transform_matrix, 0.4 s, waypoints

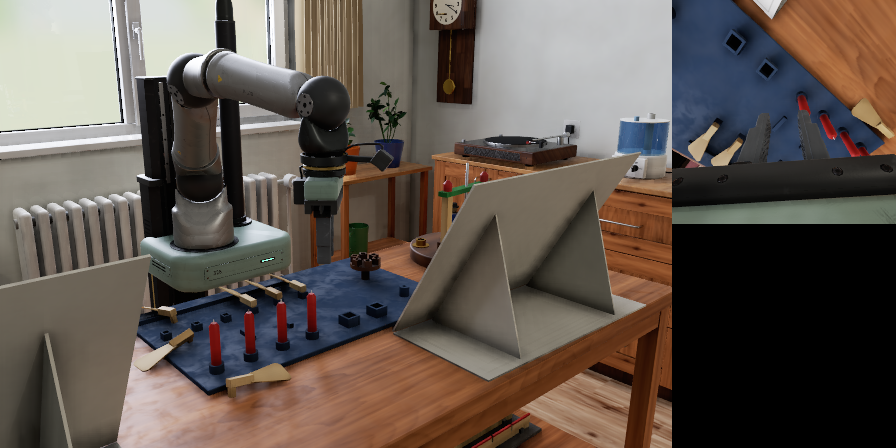R 668 -115 138, 0 0 -100, 72 -70 0, 28. Base. Camera 1387 -678 431, -75 61 -26, 63 77 -1
matrix: 0.697 0.717 -0.004 0.668 0.717 -0.697 0.002 -0.115 -0.002 -0.004 -1.000 0.138; gripper: 0.028
base: 0.000 0.000 0.000

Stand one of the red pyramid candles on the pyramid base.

matrix: 0.703 0.711 -0.004 0.675 0.711 -0.703 0.002 -0.149 -0.002 -0.004 -1.000 0.115
